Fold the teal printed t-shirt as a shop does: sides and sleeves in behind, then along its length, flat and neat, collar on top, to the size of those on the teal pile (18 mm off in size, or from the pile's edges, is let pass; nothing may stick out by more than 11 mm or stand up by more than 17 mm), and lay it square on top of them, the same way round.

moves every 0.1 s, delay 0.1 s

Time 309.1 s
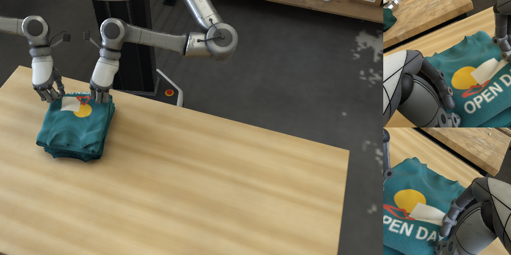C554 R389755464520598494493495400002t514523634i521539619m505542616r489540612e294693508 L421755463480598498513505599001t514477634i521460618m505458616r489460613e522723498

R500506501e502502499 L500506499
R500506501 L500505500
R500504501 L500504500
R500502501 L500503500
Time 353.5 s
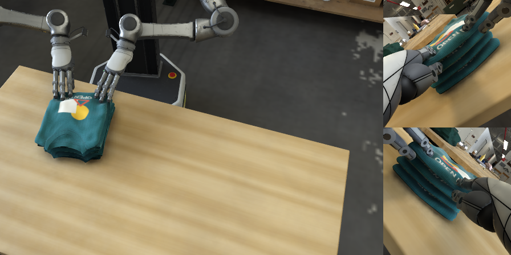C554 R389772494504595469512469406039t530604601i529653608m505666609r481657605e298721551 L428773490490595470530531590040t530396601i529345604m505334610r481344605e527740545

R500485501i500500499 L500485501
R500480501i500501498 L500480501e501489491
R500479501i501503495 L500479501
R500485501 L500485501
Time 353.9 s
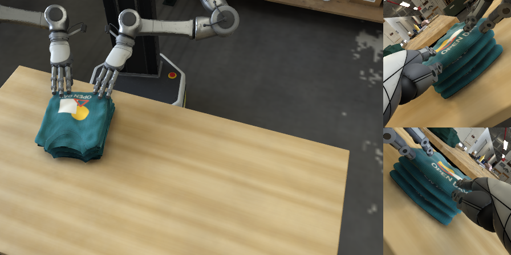C554 R389766494504595469512469406038t530604601i528651609m505666610r481657605e297717549 L428766490490595471530531590039t530396601i529345604m505334610r481344605e528736542

Ri501504495
Ri500503496
Ri500499500 L500499501
hold
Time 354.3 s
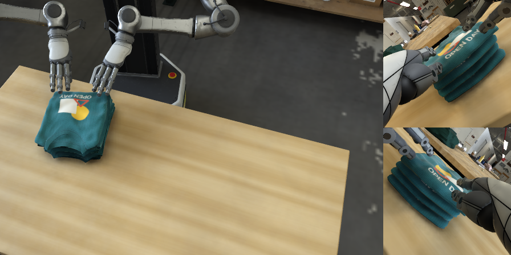C554 R389764494504595469512469406038t530604601i529651609m505666610r481657605e297716549 L428764490490595471530531590039t530396601i529345604m505334610r481344605e528736541

R500497497502500500500i500504495 L498497498502500499500
R500494492505500501500 L496495492504500498500
R500492488506500501500e503483489 L494493488506501498500
R500492487507500501500e502481489 L493492488507501498500
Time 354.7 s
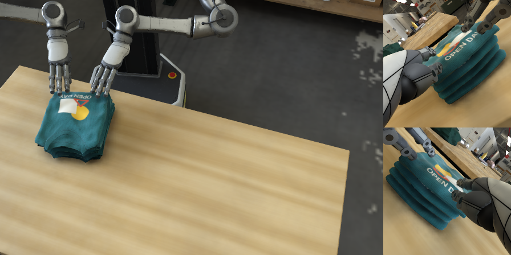C554 R389763491503597475513475404039t530604601i528652608m505666610r481657605e297712546 L426763487492597476531525592039t530396601i529345604m505334610r481344605e525733537

R499496488506500501500i500499500e503485491 L495496489506500498500
R498502489505500501500 L497503489504500498500
R499509493503500500500i501503496 L499509492503500499500
R500513497 L500513497
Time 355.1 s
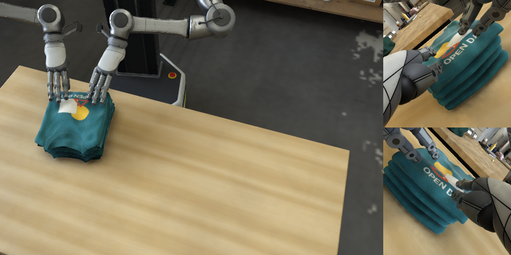C554 R388764486502599483513483402037t530604601i528650611m505666610r481657605e299709544 L425764483495599484532517593039t530396601i529345604m505334610r481344605e522730533

R500513501 L500512501
R500508501 L500507502
R500505502 L500505501
R500504502i500499500 L500504501
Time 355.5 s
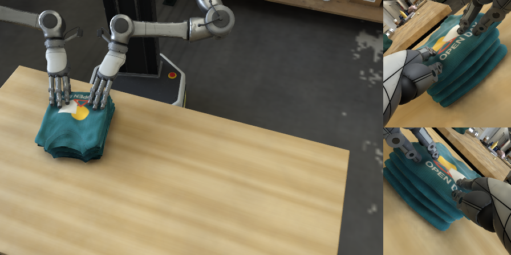C554 R388768486502598483513483402038t530605601i529652609m505666610r481657605e299712545 L425768483494599484532517593039t530395601i529345604m505334610r481344605e522732535

R501503501i500504495 L501503501e501499500
R502501500i500505493 L502501501e502497499
R502501500i500505492 L503500500
R503500500i500501496 L503500500
